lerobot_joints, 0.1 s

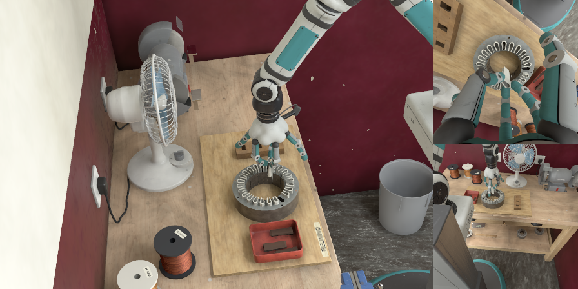R joints 19 34 115 0 31 -84, 507 -154 162, 0 0 -100, 43 90 0, 17, tips 0 -16 146, 90 -29 145, 11 14 147, -10 13 147, -99 -32 141. Torso joints 879. Camera 707 1025 1288, -4 -75 -66, -99 13 -9
{"j1.pos": 19.2, "j2.pos": 33.6, "j3.pos": 115.0, "j4.pos": 0.3, "j5.pos": 31.5, "j6.pos": -83.9, "grip.pos": 11, "thumb_x.pos": 0.0, "thumb_y.pos": -15.7, "thumb_z.pos": 146.2, "index_x.pos": 89.5, "index_y.pos": -28.9, "index_z.pos": 144.5, "middle_x.pos": 10.5, "middle_y.pos": 14.0, "middle_z.pos": 146.7, "ring_x.pos": -9.8, "ring_y.pos": 13.1, "ring_z.pos": 146.7, "little_x.pos": -99.1, "little_y.pos": -31.7, "little_z.pos": 140.7, "t1.pos": 878.8}

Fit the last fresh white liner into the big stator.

{"j1.pos": 15.9, "j2.pos": 31.9, "j3.pos": 118.1, "j4.pos": 0.5, "j5.pos": 30.2, "j6.pos": -105.7, "grip.pos": 1, "thumb_x.pos": 0.0, "thumb_y.pos": -8.8, "thumb_z.pos": 143.0, "index_x.pos": 89.6, "index_y.pos": -28.9, "index_z.pos": 144.5, "middle_x.pos": 6.0, "middle_y.pos": 8.7, "middle_z.pos": 143.8, "ring_x.pos": -5.6, "ring_y.pos": 8.3, "ring_z.pos": 143.6, "little_x.pos": -99.7, "little_y.pos": -31.9, "little_z.pos": 140.5, "t1.pos": 878.8}
